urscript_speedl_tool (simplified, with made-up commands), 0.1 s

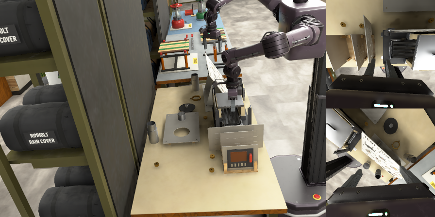R 234 671 1945, 0 100 0, -69 0 72, 110. L 257 821 1415, 0 100 0, 19 0 98, 30. Base. Camera 1061, -7 48 87, 99 14 0

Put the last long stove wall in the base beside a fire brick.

right: speedl(in_tool([0.002, 0.004, 0.002, 0.00, 0.00, 0.00]), a=5)
right: rq_move(0)
left: speedl(in_tool([-0.008, -0.019, 0.016, -0.04, 0.02, -0.21]), a=5)
left: rq_move(186)
set_base([0.000, 0.000, 0.00])
